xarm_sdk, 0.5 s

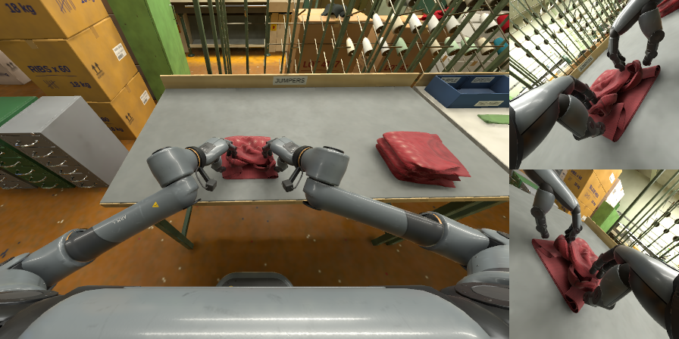R 485 -59 48, 29 18 -94, 80 49 34, 38, tips 16 20 123, 26 74 125, 6 75 125, -15 74 121. L 488 92 44, 30 -15 -94, -83 45 -33, 38, tips 17 -20 123, 26 -74 124, 6 -74 124, -15 -75 121. Base. Head 0 53. Camera 124 0 482, 60 0 -80, 0 -100 0
right.set_servo_cartesian([485.5, -58.9, 47.8, 159.9, 0.1, 121.2])
right.set_gripper_position(339)
right.move_thumb(16.3, 19.6, 123.5)
right.move_index(26.0, 74.3, 124.7)
right.move_middle(5.6, 74.5, 124.7)
right.move_ring(-15.0, 74.2, 121.4)
left.set_servo_cartesian([488.1, 92.0, 44.4, -160.6, 0.4, -118.2])
left.set_gripper_position(336)
left.move_thumb(16.7, -19.7, 123.4)
left.move_index(26.0, -74.1, 124.4)
left.move_middle(5.6, -74.2, 124.2)
left.move_ring(-15.1, -74.9, 121.0)
base.move(0.0, 0.0, 0.0)
head.move(0.0, 53.0)

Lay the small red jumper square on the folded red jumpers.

right.set_servo_cartesian([481.4, -64.9, 73.1, 165.1, 0.0, 124.5])
right.set_gripper_position(407)
right.move_thumb(17.1, 15.8, 123.5)
right.move_index(26.1, 77.4, 124.7)
right.move_middle(5.6, 77.6, 124.7)
right.move_ring(-15.1, 77.8, 121.4)
left.set_servo_cartesian([484.6, 97.3, 70.5, -165.8, 0.4, -121.5])
left.set_gripper_position(404)
left.move_thumb(17.0, -15.7, 123.4)
left.move_index(26.1, -78.0, 124.4)
left.move_middle(5.6, -78.2, 124.2)
left.move_ring(-15.2, -78.0, 120.9)
base.move(-0.2, 0.0, 0.0)
